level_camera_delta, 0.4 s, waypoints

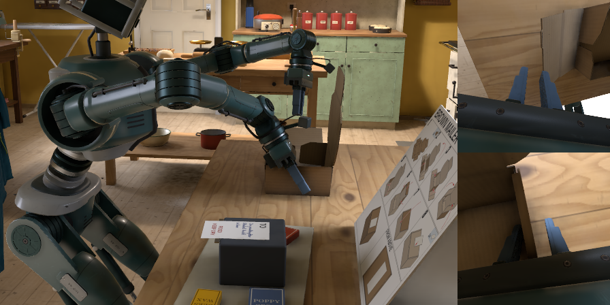R 182 475 1384, 53 83 -18, -11 -14 -98, 36. L 205 377 1776, -7 97 -24, -40 -25 -88, 20. Base. Camera 500, 0 27 96, 100 -1 0

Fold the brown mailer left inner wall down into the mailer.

R501506498499500500500 L505580515495489507500 B500500500
